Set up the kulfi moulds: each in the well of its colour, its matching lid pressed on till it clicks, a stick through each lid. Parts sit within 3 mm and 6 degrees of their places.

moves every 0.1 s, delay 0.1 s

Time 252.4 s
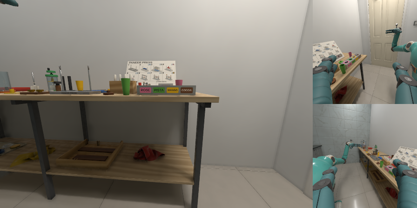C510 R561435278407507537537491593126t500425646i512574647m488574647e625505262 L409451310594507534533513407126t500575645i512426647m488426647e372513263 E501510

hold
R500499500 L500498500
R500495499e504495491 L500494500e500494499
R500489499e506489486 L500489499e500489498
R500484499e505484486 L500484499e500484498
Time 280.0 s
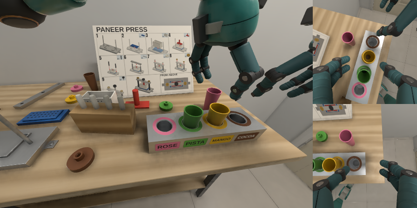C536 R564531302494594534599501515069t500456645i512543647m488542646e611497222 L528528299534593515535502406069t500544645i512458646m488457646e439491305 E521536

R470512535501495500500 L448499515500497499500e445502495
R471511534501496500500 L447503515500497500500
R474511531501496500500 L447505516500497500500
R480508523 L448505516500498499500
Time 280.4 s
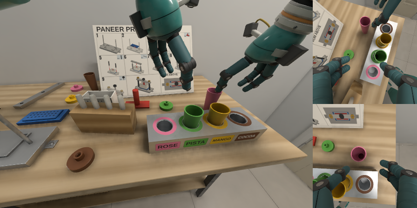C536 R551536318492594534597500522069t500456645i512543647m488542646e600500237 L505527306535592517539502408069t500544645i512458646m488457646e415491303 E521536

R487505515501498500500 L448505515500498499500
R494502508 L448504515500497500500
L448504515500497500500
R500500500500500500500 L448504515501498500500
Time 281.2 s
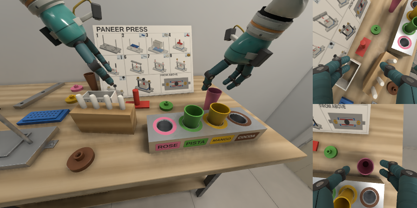C536 R546538324491594534597500525069t500456645i512543647m488542646e593500243 L459531320536591520546501411069t500544645i512458646m488457646e372476279 E521536

L449505519500496499500
L450504520501496499500
L450504522501496499500
L452505524500497499500
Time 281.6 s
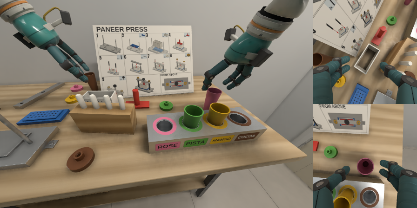C536 R546538324491594534597500525069t500456645i512543647m488542646e593500243 L436533329536591523551501414069t500544645i512458646m488457646e363462267 E521536

L454506528500497499500
L460506534501497500500
L468505541501498500500
L487505546500498499500
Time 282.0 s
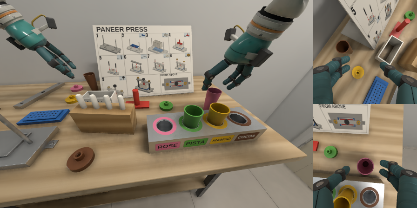C536 R546538324491594534597500525069t500456645i512543647m488542646e593500243 L417536343536590525555501417069t500544645i512458646m488457646e362460265 E521536

L505505548500497499500
L511504540
L510502528501498501500
L505501515
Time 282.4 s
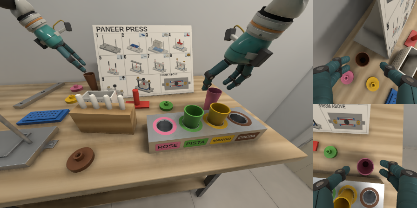C536 R546538324491594534597500525069t500456645i512543647m488542646e593500243 L418538361537590525557500418069t500544645i512458646m488457646e369477276 E521536

L502500505
hold
hold
R500510501t500504500i500497500m500496500 L501513498t500496500i500504500m500504500
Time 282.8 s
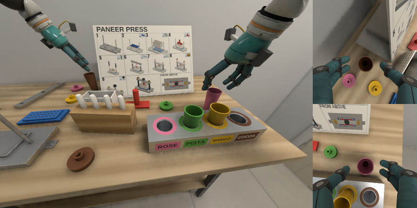C536 R546538324491594534597500525069t500456645i512543647m488542646e593500243 L419538364536590526558501419069t500544645i512458646m488457646e372479279 E521536

R500519501t500512500i500488500m500488500e499505498 L502526497t500488500i500512500m500512500
R499521501t500512500 L502530498t500488500i500512500m500512500
R500516501t500512500i500488500m500488500 L501524500500500499500t500488500i500512500m500512500
R500510500t500504500i500496500m500497500 L500514500
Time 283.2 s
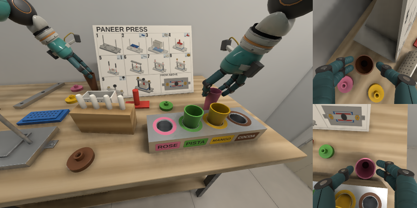C536 R546546324491594534597500525049t500467645i512533647m488532646e592502242 L420548363536590526558501419049t500533645i512468646m488467646e372483279 E521536

Rt500506499i500495499m500496500 L500505500t500495499
Rt500503500i500497500 Lt500498500
Rt500505500i500495500m500496500 Lm500504500
Rt500499500i500501500m500496500 Lt500496499i500504499
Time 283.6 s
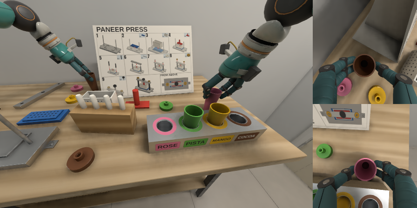C536 R546547324491594534597500525039t500472645i512528646m488528646e592504242 L420550363537589526558500419039t500528645i512472646m488472646e373485279 E521536

Rt500504499i500497499m500498500 Lt500488497i500509498m500508498
Rt500511497i500491498m500493499 Lt500481494i500514496m500513496
Rt500518495i500487497m500489497 Li500514496m500513496
Rt500513496i500490498m500491498 Lt500482494i500516496m500514496
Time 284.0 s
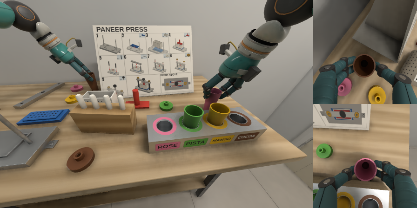C536 R546547324491594534597500525035t500474645i512527646m488526646e592504242 L420550363536589526558500419034t500525645i512474646m488475646e373485279 E521536

Rt500513496i500489497m500490497
Lt500482494m500514496
hold
Ri500489498
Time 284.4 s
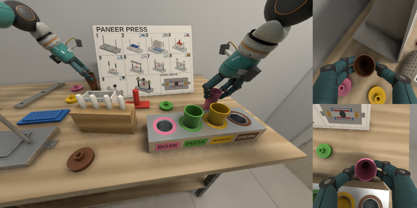C536 R546547324491594534597500525034t500475645i512527646m488525646e592504242 L420550363536589526558500419033t500525645i512475646m488475646e373485279 E521536

hold
hold
R500497500 L500497500
R499493500 L500492500
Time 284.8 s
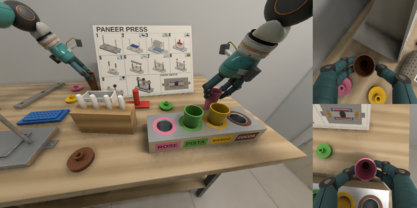C536 R546547324491594534597500525034t500475645i512527647m488525646e592504242 L420550363536589526558500419033t500525645i512475646m488475646e373485279 E521536

R497482498 L500482500
R493474496500499500500 L499473498
R490473493500494500500t500511497i500490498m500491498 L498465494
R486478490499488500500 L495462490500499500500
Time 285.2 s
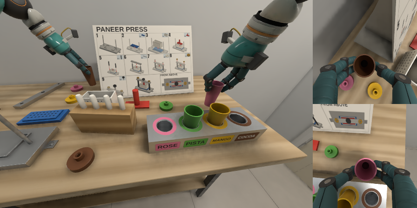C536 R544538323490593534596500527034t500475645i512527647m488525646e593501243 L419541363536589526558500419033t500525645i512475646m488475646e371481278 E521536

R484481488500484500500 L492460484
R482481487500483500500 L492460478499499500500
R480481485500482500500m500492498 L502462473500498500500
R478481484500482500500 L514465470500498500500
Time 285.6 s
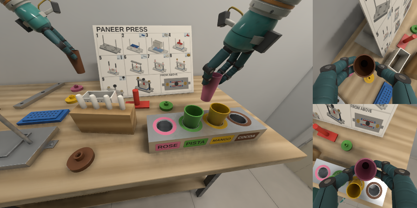C536 R536530317483594531587500549034t500475645i512527647m488525646e593497244 L417523355536589527560500420033t500525645i512475646m488475646e366468272 E521536

R478483484500482500500 L526471471499497500500
R477485484499482501500 L534476474499497500500
R477488484499482501500 L538479477500497499500
R476490484500482500500 L540481479500496499500
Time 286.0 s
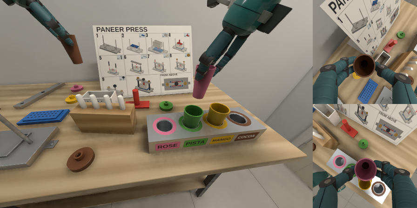C536 R526523310475594524570500571034t500475645i512527647m488525646e592494246 L429511342534590529564500423033t500525645i512475646m488475646e364455266 E521536

R476493483500481500500 L542482479500496500500
R477495484500481500500 L543483480500497500500e509513519
R478498485500482500500e493497506 L543484480499497499500e513514524
R478501484499482501500 L542485480499497499500
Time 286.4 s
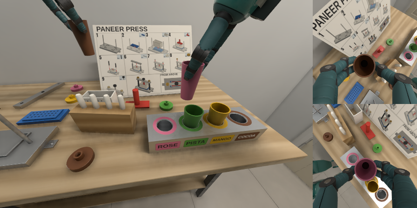C536 R516520302469594516547500588034t500475645i512527647m488525646e589493249 L447503333532590530568500426033t500525645i512475646m488475646e367457271 E521536

R479501486500482501500 L540483481500497499500
R482510487500483500500 L538489482499497500500
R483515488500486500500 L529489487
R484521488500489500500 L519492492
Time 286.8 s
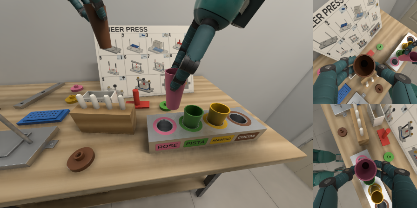C536 R507523296466594508522500598034t500475645i512527647m488525646e585494251 L464497325531590532571500429033t500525645i512475646m488475646e376464284 E521536

R488524491500494501500 L509497496
R494523496 L502499498500500499500
R499515499500500500500 L500500500
hold
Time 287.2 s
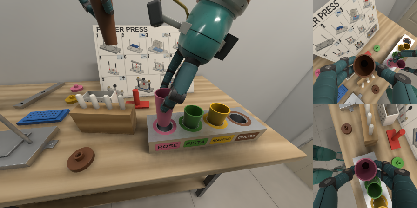C536 R503533293465593505515501599034t500475645i512527647m488525646e583500250 L468495324532589532571500430033t500525645i512475646m488475646e380465288 E521536

hold
hold
R502506501500500501500
R504513503500500502500
R504520502500500502500
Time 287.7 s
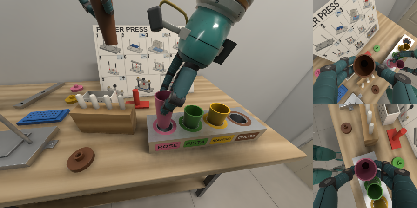C536 R503534293464593505515500599034t500475645i512527647m488525646e583501249 L468495324532589532571500429033t500525645i512475646m488475646e380465288 E521536

R502522501
R500521500
R499518500
R500511499
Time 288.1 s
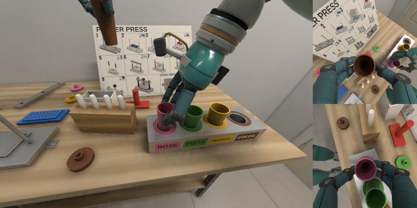C536 R504543294463593505515501599034t500475645i512527647m488525646e584506246 L468495324532589532571500430033t500525645i512475646m488475646e380465288 E521536

hold
hold
R500500500t500505499i500495499m500496499
R500499500t500499500i500499500m500499500
Rt500499500i500502500m500502500
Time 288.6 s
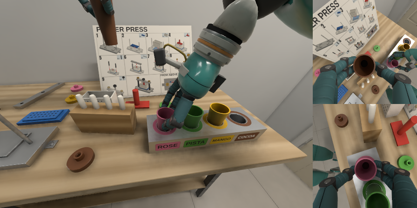C536 R504546294463593505515501599034t500474645i512527647m488525646e584507245 L468495324532589532571500430033t500525645i512475646m488475646e380465288 E521536

Rt500498500i500503500m500503500
Rt500497500i500504500m500504500
Rt500492500i500508500m500508500
Rt500491500
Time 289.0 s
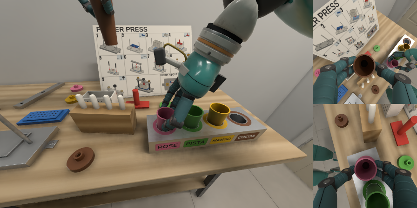C536 R504545294463593505515501599040t500472645i512530647m488528646e584507246 L468495324532589532571500430033t500525645i512475646m488475646e380465288 E521536

Ri500505500m500506500
Rt500497500
R500499500
R500497500
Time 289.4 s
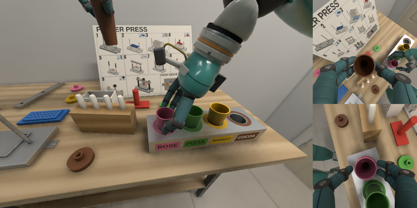C536 R504545294463593505515501599055t500463645i512536647m488535646e584507246 L468495324532589532571500429033t500525645i512475646m488475646e380465288 E521536

R500487500
R501475500
R508470499
R517472497500502500500
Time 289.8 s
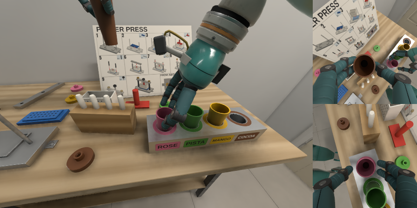C536 R504539294463593505515501599055t500463645i512536647m488536646e584504247 L468495324532589532571500429033t500525645i512475646m488475646e380465288 E521536

R522480496500507500500 L509503497500501501500
R523489496499513500500 L521505494500503501500
R525495495499517499500 L533508492500505500500
R528495495499518499500 L542511490500507500500
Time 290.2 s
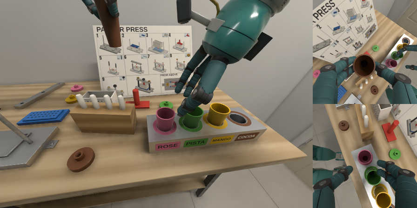C536 R513530292463593509525501597055t500463645i512536647m488536646e591501244 L472496322532590531569500428033t500525645i512475646m488475646e384467291 E521536

R531496494499517500500 L546512489500508500500
R533496493500517500500 L548512489500508499500
R535497492500517499500 L548512488500508499500
R535496493499518499500e523493477 L548512487500508500500
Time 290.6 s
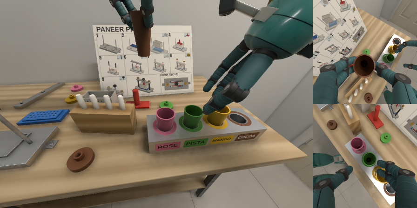C536 R526528290468593518550501586055t500463645i512536647m488536646e601500235 L492502318535590527561500421033t500525645i512475646m488475646e400473301 E521536

R535496493499518499500 L547512488500507500500
R535497493499517499500 L547512489500507500500
R536497493499517500500 L548512488500508500500
R536496493500517500500 L548512488501508499500
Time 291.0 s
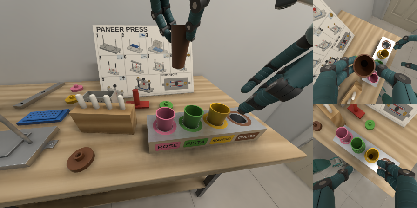C536 R542527286475593525572501570055t500463645i512536647m488536646e610498225 L513507312538590522551500414033t500525645i512475646m488475646e420477307 E521536

R535496493500517499500 L547512488501508499500
R535496494499518499500 L547512488500508500500
R535496494499518499500 L546514488500509500500
R535497493500517499500 L546518489500509499500
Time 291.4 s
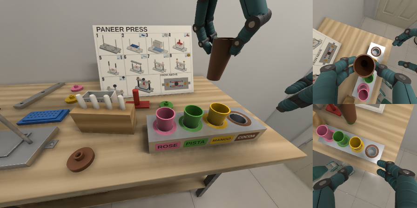C536 R558525284482594530588501548055t500463645i512536647m488536646e617495214 L534512306540590518540500408033t500525645i512475646m488475646e439480308 E521536

R535497493500517499500 L540524490500507499500
R535496493499517500500 L533530492500505500500
R533496494499517500500 L522530495500503500500
R530497495500515499500 L510526498
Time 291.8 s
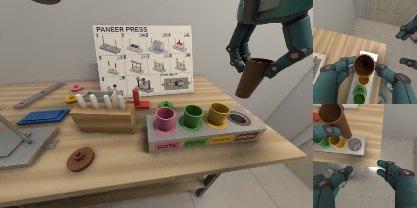C536 R574523281491594533597501523055t500463645i512536647m488536646e621491203 L552523302542590513530500404033t500525645i512475646m488475646e454484305 E521536

R522498496500511499500 L502516499
R513499497500507499500
R506499499 L500500500
R502500500500501500500
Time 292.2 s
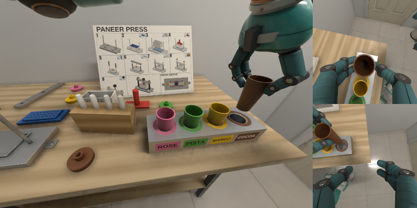C536 R584522279498594534600500505055t500463645i512536647m488536646e623489197 L555530301542590513529500404033t500525645i512475646m488475646e456488303 E521536

hold
hold
L498508498
L497516496500500499500
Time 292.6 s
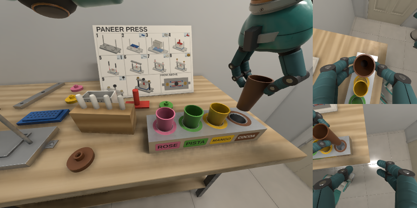C536 R584522279498594534600500504055t500463645i512536647m488536646e623489197 L555530301542590513529500404033t500525645i512475646m488475646e456488303 E521536

L497521497
L498522499
L500522499
L500523499
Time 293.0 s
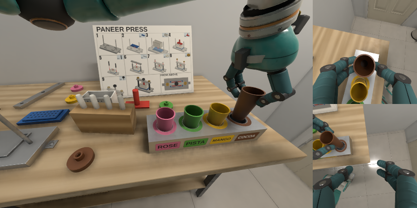C536 R584522279498594534600500505055t500463645i512536647m488536646e623489197 L554539300543589513529500404033t500525645i512475646m488475646e454493302 E521536

L500520500
L500517500
L500509500
L500503500
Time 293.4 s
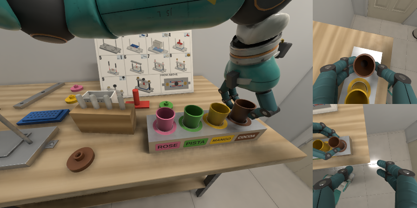C536 R584522279498594534600500505055t500463645i512536647m488536646e623489197 L554547299543589513529500404033t500525645i512475646m488475646e454497301 E521536

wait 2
Lt500491498i500507499m500507499
L500499501t500501500i500501500m500501500
Lt500501500i500499500m500499500
Lt500502500i500497500m500497500
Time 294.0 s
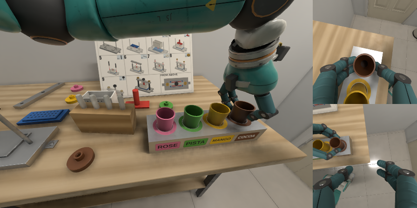C536 R584522279499594534600500505055t500463645i512536647m488536646e623489197 L554548299543589513529500404035t500526645i512474647m488475646e454498301 E521536

L500500500t500502500i500496500m500496500
Lt500507500i500492500m500492500
Lt500509500i500493500m500492500
Lt500507500
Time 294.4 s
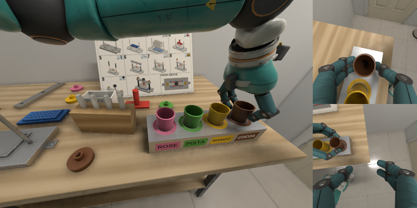C536 R584522279498594534600500505055t500463645i512536647m488536646e623489197 L554548300543589513529500404043t500530645i512470647m488470646e454498301 E521536

Li500497500
L500498500
L500495500e501501500
L500484500e501495501
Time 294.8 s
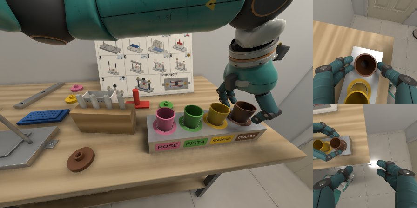C536 R584522279498594534600500505055t500463645i512536647m488536646e623489197 L554548300543589513529500404055t500537645i512465647m488465646e454497301 E521536

L498473499e500488504
L488468501
L475474503500498500500
L463481506499494500500
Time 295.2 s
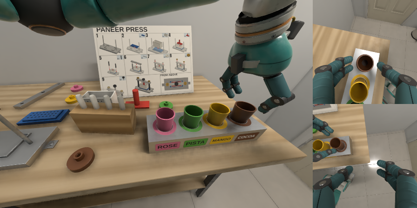C536 R584522279498594534600500505055t500463645i512536647m488536646e623489197 L551538300543589513529500404055t500537645i512464647m488465646e452493303 E521536

L453488507497491501500
L449493508497490501500
L449494508498491501500
L448496508498492501500
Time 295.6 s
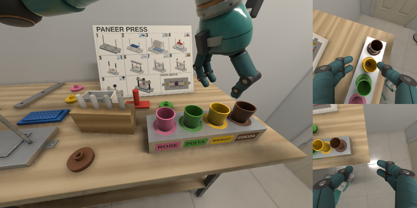C536 R584522279498594534600500505055t500463645i512536647m488536646e623489197 L532531303541590516540498408055t500537645i512464647m488465646e435491306 E521536

L448496508498492501500
L448495508498492501500
L449495508498492501500
L449496507498492501500
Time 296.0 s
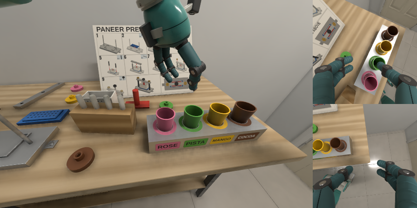C536 R584522279498594535600500505055t500463645i512536647m488536646e623489197 L509529307538591518551496414055t500537645i512464647m488465646e413488304 E521536

L449496507498492502500
L449496509498491502500
L449496510498491502500
L449497510497491503500
